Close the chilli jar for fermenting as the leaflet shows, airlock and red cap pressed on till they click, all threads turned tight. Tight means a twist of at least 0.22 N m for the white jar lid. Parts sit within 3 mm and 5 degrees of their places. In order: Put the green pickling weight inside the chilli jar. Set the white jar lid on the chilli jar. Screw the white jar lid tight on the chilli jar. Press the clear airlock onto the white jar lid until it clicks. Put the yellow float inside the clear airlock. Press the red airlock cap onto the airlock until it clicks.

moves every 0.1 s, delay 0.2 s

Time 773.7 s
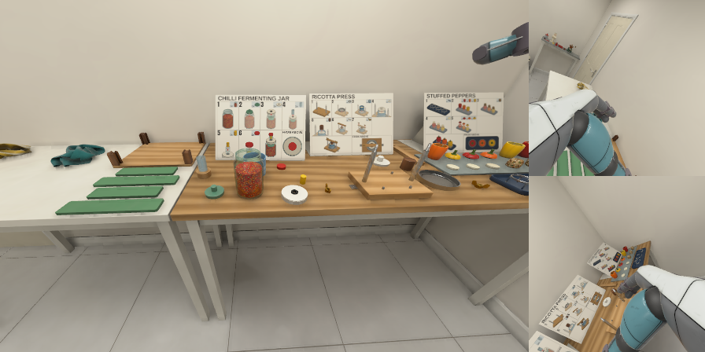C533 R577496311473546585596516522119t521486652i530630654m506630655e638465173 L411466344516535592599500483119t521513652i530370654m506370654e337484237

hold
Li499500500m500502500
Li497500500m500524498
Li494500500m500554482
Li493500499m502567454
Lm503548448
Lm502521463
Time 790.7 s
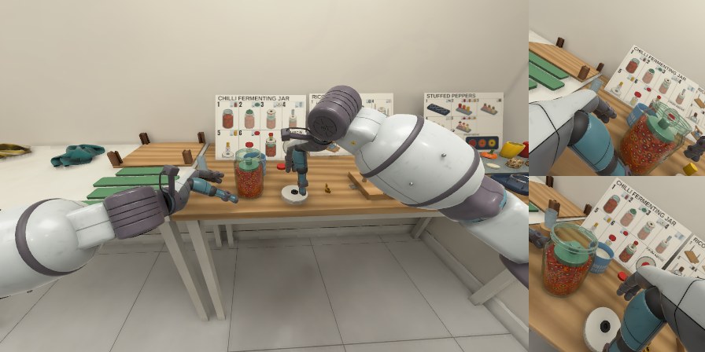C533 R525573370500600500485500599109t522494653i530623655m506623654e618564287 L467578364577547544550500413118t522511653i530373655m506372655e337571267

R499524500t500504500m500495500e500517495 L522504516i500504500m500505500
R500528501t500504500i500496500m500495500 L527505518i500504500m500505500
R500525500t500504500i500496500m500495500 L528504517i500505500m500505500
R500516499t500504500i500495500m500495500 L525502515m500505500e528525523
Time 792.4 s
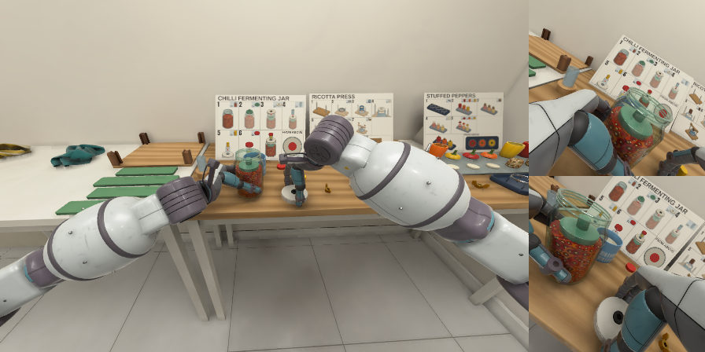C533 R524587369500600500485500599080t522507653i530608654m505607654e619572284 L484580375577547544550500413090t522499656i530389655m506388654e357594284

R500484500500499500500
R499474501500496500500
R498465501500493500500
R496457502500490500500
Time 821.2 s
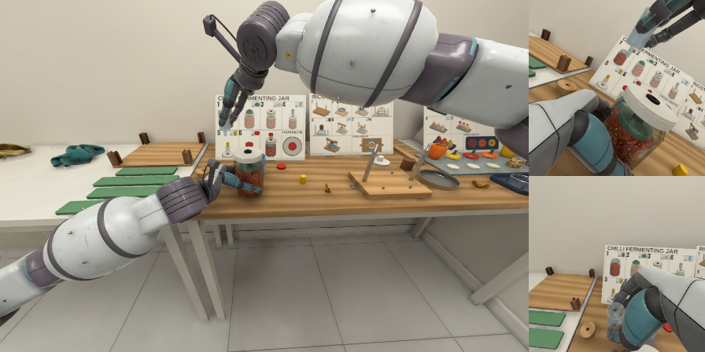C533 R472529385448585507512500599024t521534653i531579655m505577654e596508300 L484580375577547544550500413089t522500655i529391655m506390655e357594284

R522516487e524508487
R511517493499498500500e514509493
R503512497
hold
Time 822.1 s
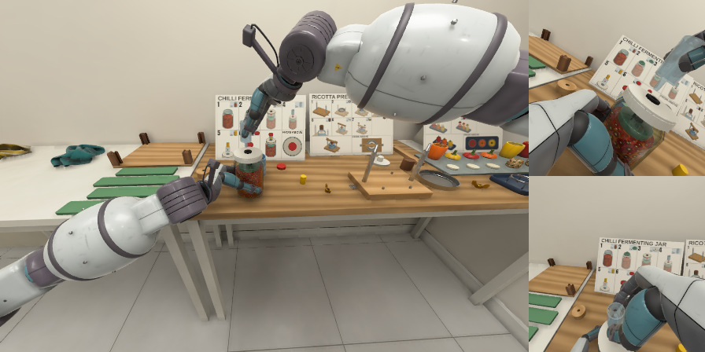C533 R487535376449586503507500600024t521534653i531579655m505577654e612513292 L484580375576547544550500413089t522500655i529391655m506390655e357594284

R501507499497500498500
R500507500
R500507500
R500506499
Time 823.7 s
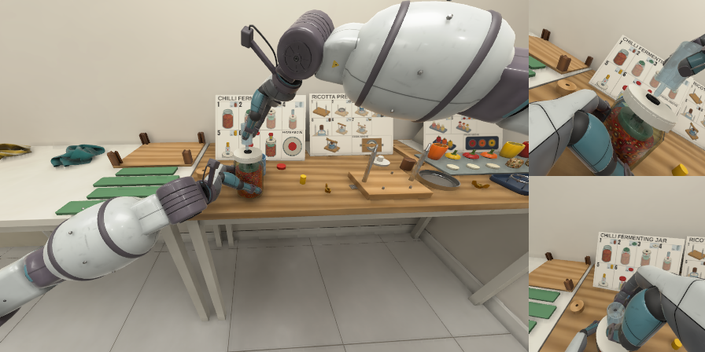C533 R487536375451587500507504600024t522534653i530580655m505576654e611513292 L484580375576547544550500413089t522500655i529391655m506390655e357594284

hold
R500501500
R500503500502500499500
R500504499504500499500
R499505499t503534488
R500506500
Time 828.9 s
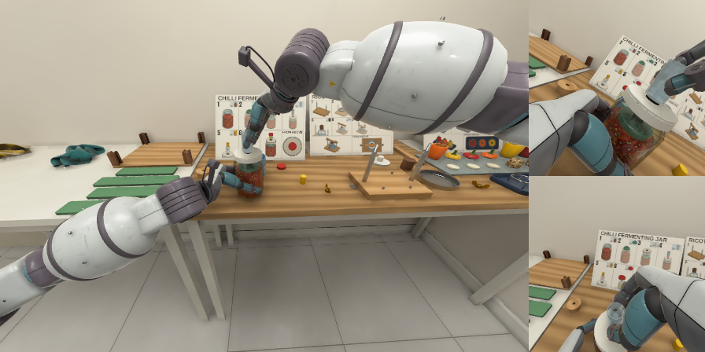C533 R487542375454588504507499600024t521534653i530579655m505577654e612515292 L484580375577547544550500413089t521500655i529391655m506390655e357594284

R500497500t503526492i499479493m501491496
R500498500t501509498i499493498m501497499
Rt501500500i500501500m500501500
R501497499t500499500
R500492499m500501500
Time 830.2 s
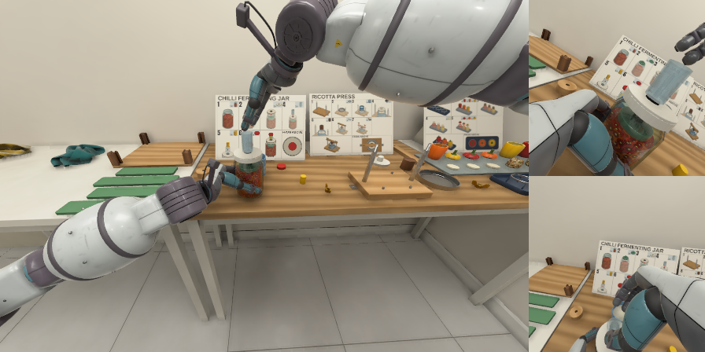C533 R487528375453588504507499600050t521523653i530593655m505592654e610508292 L484580375577547544550500413089t522500655i529391655m506390655e357594284

hold
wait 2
Rt500499500i499501500
Rt500492501i497510501m501489496
Rt500480501i495519501m501472476
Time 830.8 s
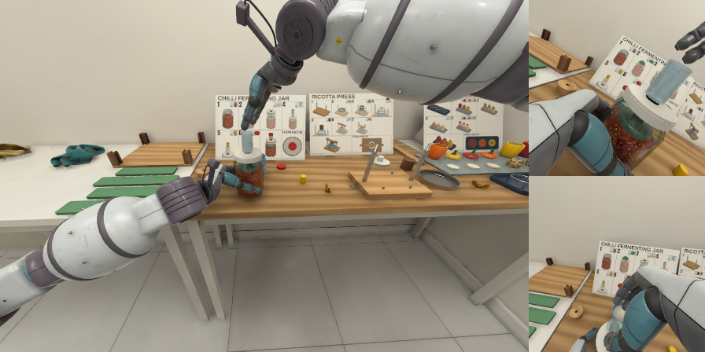C533 R487528375453588504507499600054t521521653i530595655m505595654e610507291 L484580375576547544550500413089t522500655i529391655m506390655e357594284

Rt500471500i493528499m502463454
Rt501476499i494524497m503473449
Rt500484497m502489469
Rm501496487
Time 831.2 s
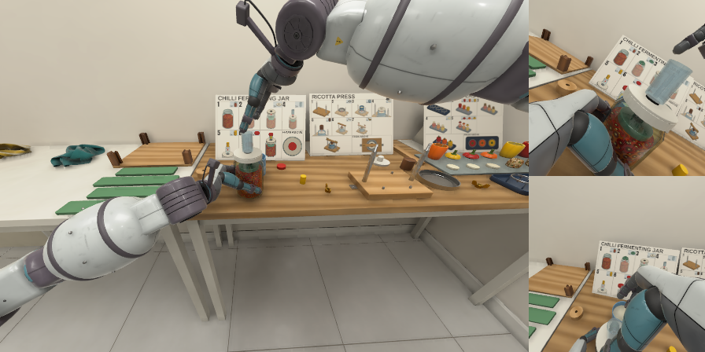C533 R487528375453588504507499600074t521497654i524621655m507560619e610507291 L484580375576547544550500413089t522500655i529391655m506390655e357594284

Rt500496499m500499493
hold
hold
R508507502500501501500t500505502i500494502
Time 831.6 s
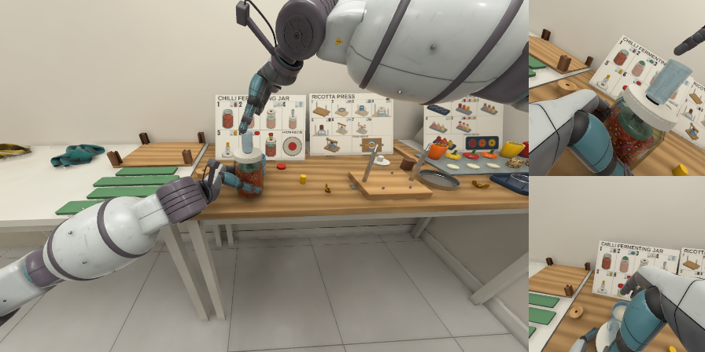C533 R487528375453588504507499600085t521486652i522629653m508554595e610507291 L484580375576547544550500413089t522500655i529391655m506390655e357594284

R518514504500502502500t500509502i500490502
R529521506500503503500t500511501i500487501
R536526507500504504500t500510500i500488500
R539530508500504503500t500510500i500490500
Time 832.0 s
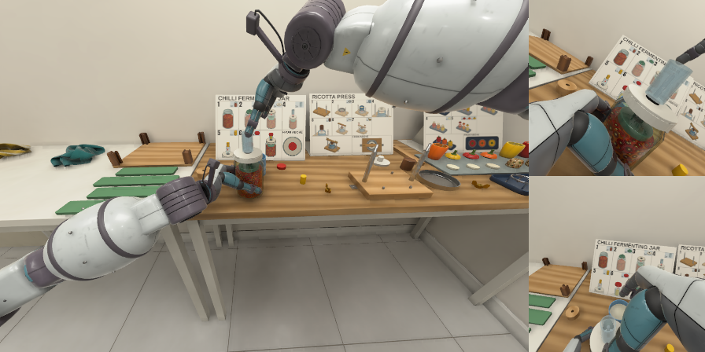C533 R492532376452587505509499600075t522492653i522621655m508554593e613510290 L484580375577547544550500413089t521500655i529391655m506390655e357594284

R539531508500503502500t500510500i500490500
R539531508t500511500i500490500e524520482
R538530508500501501500t500511500i500489500e522518482
R538530508500501501500t500511500i500489500e521520482
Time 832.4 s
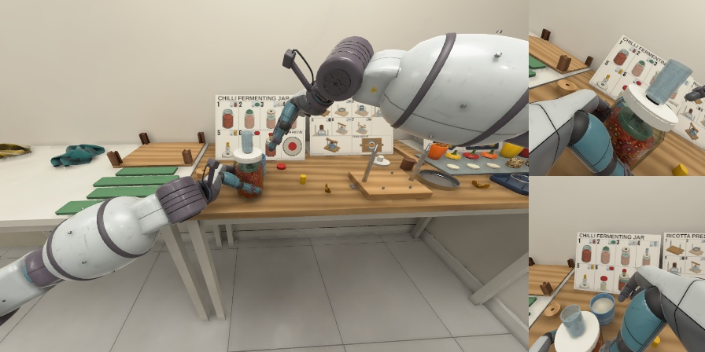C533 R509544379449586508514499599055t522505653i522607655m508554593e625520283 L484580375577547544550500413089t521500655i529391655m506390655e357594284

R539531508500502501500t500510500i500495500e519519482
R540530509500504503500t500509500i500495500
R539529508500507505500t500502500i500495500m500500499
R538531507501509505500t501512498i502483497m500500497
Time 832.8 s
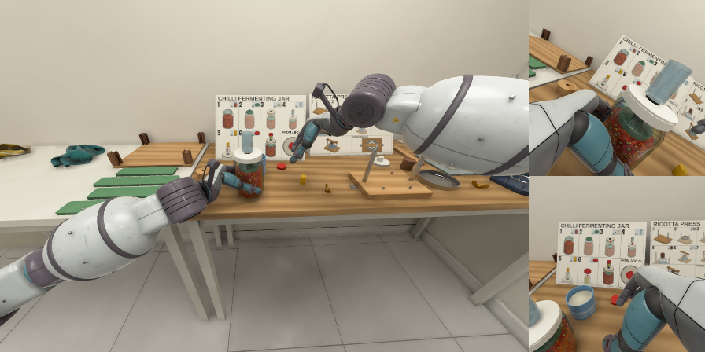C533 R526558383448585509516500599037t522518653i522596655m508554593e634529275 L484581375577547544550500413089t521500655i529391655m506390655e357595284

R535529507502509505500t499500500i500499500m500501500
R527524505501507505500t499500500i499504500m500500501
R518516503501506504500t499496501
R509508501t500499500m500500501
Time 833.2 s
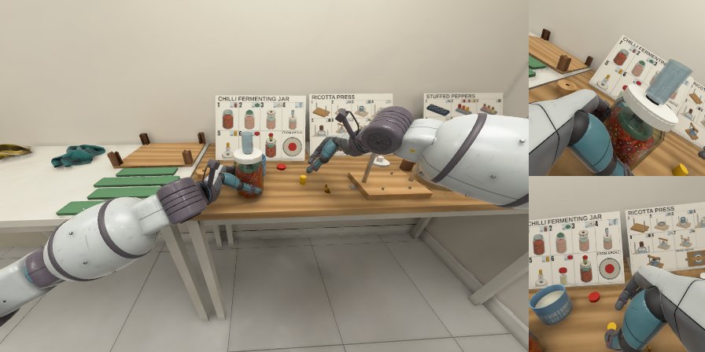C533 R542571387443580517528500596026t521525653i523588654m508554592e642538267 L484581375577547544550500413089t521500655i529391655m506390655e357594284

hold
hold
hold
R496506502t500502500i500499500
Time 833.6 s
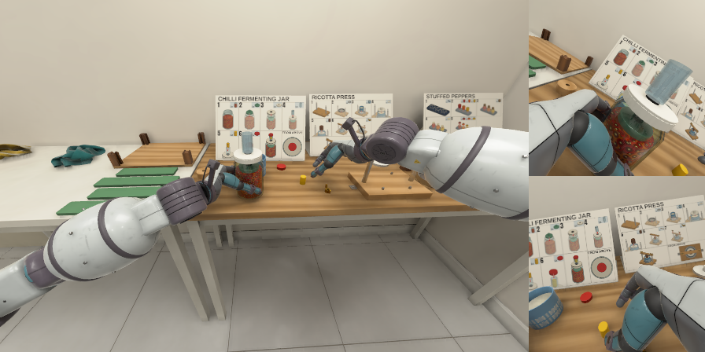C533 R545574387441578520532500595032t521522653i522594654m508554593e644542264 L484581375577547544550500413089t521500655i529391655m506390655e357595284

R491513503t500505500i500496500
R485520505t500505500e493507510
R483523506t500505500i500496500e492509511
R486520505t500504500i500496500e493509509
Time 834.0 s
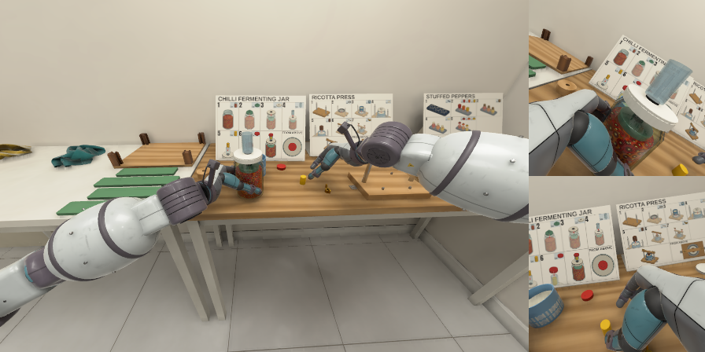C532 R542577388441579520532500595028t521525653i522592654m508554593e643543265 L484581376577547544550500413089t521500655i529391655m506390655e357594284

R490513503t500503500i500496500
R495506501t500503500i500496500
Rt500504500i500496500
Rt500504500i500496500
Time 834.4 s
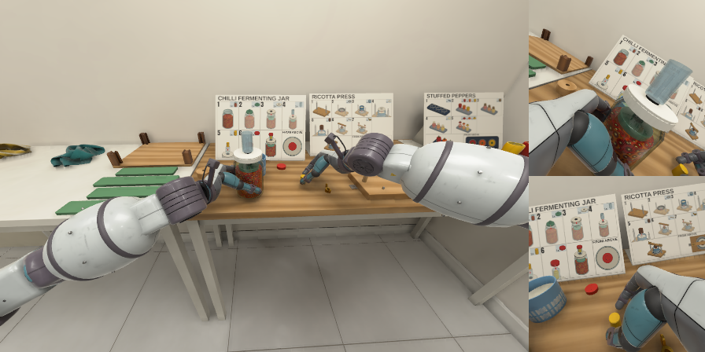C533 R537584390441579520532500595021t521530653i522587654m508554593e640546269 L484580375577547544550500413089t521500655i529391655m506390655e357594284

Rt500504500i500496500
Rt500504500i501496500
Rt500504500i501496500
Rt500504500i501496500
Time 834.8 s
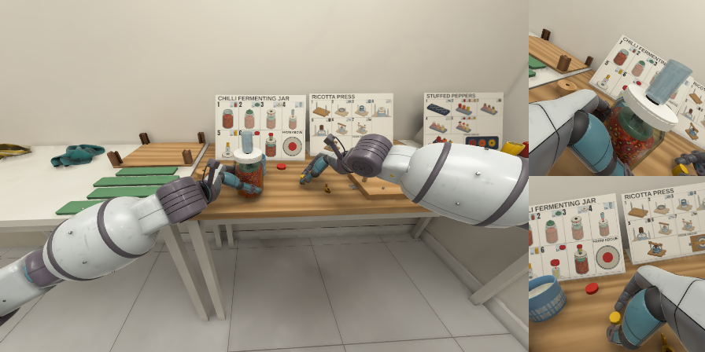C533 R537584390441579520532500595014t521534653i523583655m508554593e639547269 L484580375577547544550500413089t521500655i529391655m506390655e357594284

Rt500504500i500496500
Rt500504500i500496500
R500499501t500504500i500496500
R500493501t500502499i500498499m500500499
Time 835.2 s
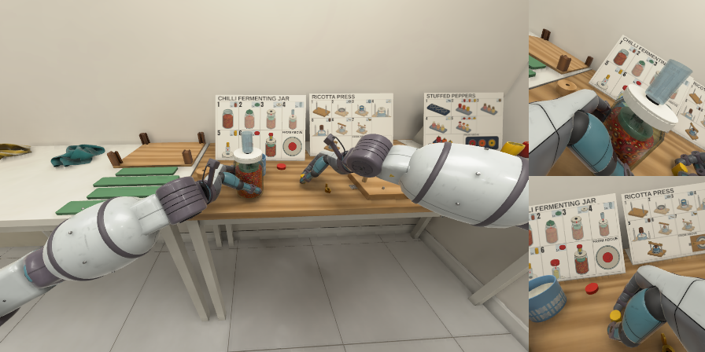C533 R537584390441579520532500595008t522538653i524579655m508554593e639547269 L484580375577547544550500413089t521500655i529391655m506390655e357594284

R500484500t500506498i501494498m500500497
R498473499t501510497i502491497m500499496
R495464499m500500496
R490457498i501491498m500500496e496477506
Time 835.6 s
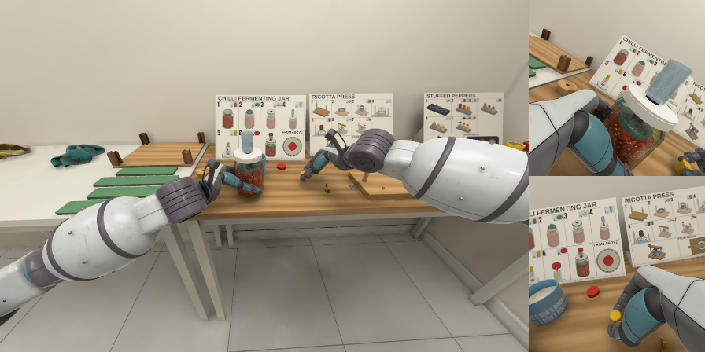C533 R537580390441578520532500595006t522539653i524577654m509554591e639545269 L484580375577547544550500413089t521500655i529391655m506390655e357594284

R485453497m500500496e493474509
R479453496m500500496e491476511
R476455494500499500500m500500496e489477512
R474456493500498500500e487475512
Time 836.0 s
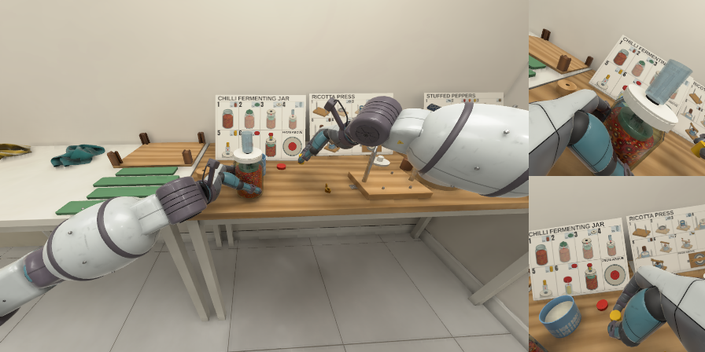C532 R532560389441578520532500595005t522540653i524577655m509554586e638536272 L484580375577547544550500413089t521500655i529391655m506390655e357594284

R473456492500497500500m500500496
R473457492500496500500
R472459491499495500500
R470459490500494500500m500501498
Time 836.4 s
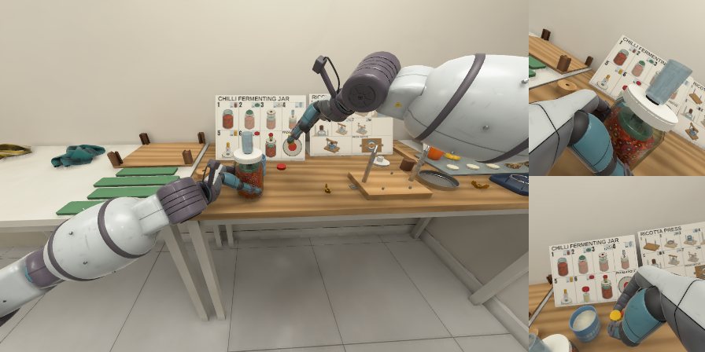C532 R520542385441578518529500596005t522540653i524577655m509554582e633526277 L484581376577547544550500413089t521500655i529391655m506390655e357594284

R468462489500494500500
R463470489500494500500e480479513 Le500500501
R458479489500495500500
R458494490500496500500
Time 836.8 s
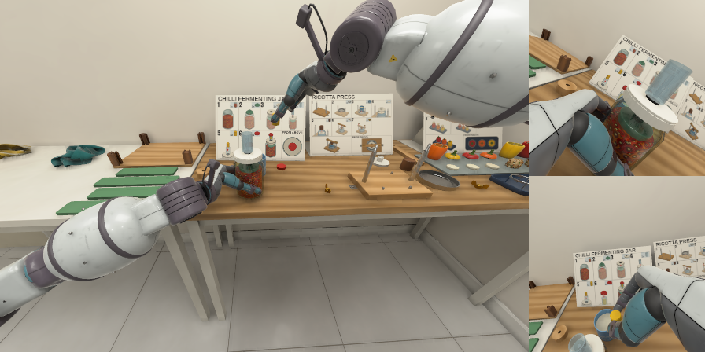C532 R507524381439578513521500598006t522540653i524577655m509555579e626518282 L484581375577547544550500413089t521500655i529391655m506390655e357594284

R463506492500497500500
R475515495500498500500
R486516497
R495511499
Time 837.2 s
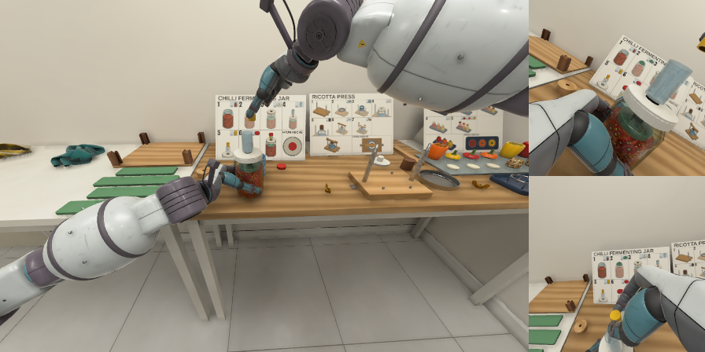C533 R490523376439579509515500599006t522540653i524577655m509555579e617512288 L484580375577547544550500413089t521500655i529391655m506390655e357594284

hold
hold
hold
R500503499
R500506498
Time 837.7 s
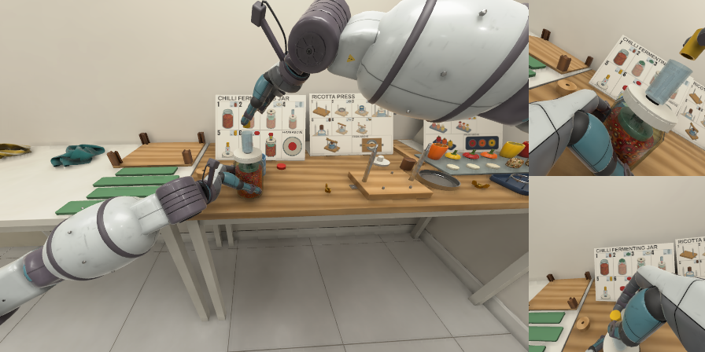C533 R487527376439579509515500599006t522540653i524577655m509555579e615514290 L484580375577547544550500413089t521500655i529391655m506390655e357594284

R500507498
R500507498
R500508499
R500507500
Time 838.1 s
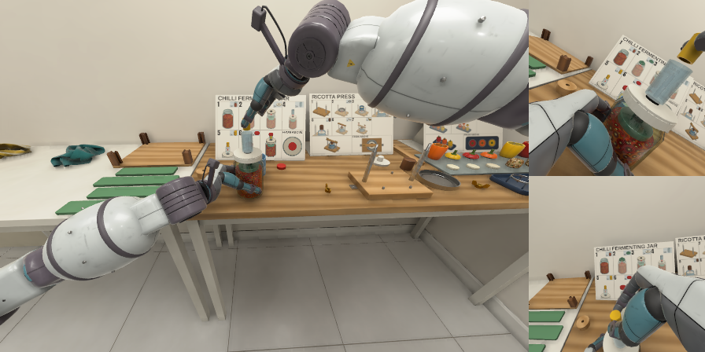C533 R487528375439579509515500599006t522540653i524577655m509555579e616515290 L484580375577547544550500413089t521500655i529391655m506390655e357594284

R500507500
R500506500
R500506500
R500505500
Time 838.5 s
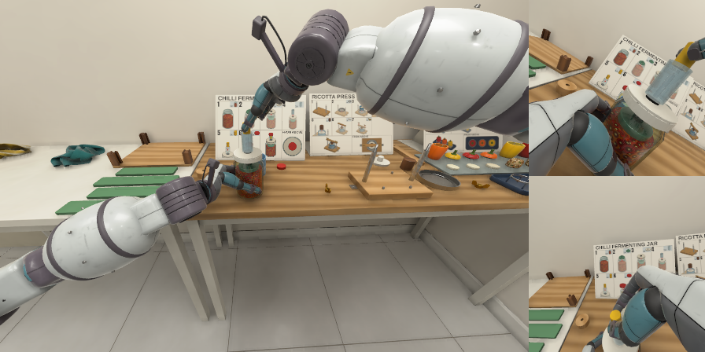C533 R488531375439579509515500599006t522540653i524577655m509555579e616517290 L484580375577547544550500413089t521500655i529391655m506390655e357594284

hold
hold
hold
R500500500501499500500t501505499i501496499
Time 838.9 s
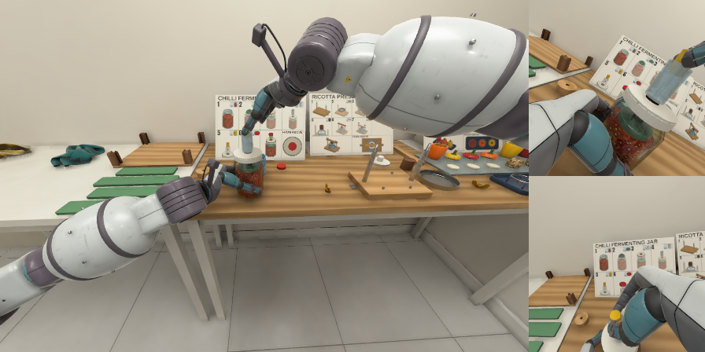C533 R488533375439579509515500599006t522540653i524577655m509555579e616518290 L484580375577547544550500413089t521500655i529391655m506390655e357594284

Rt501500500i500499500
Rt500499500i500501500
hold
R500495500t500499500i500501500
R501488498t500499500i500501500e500491498
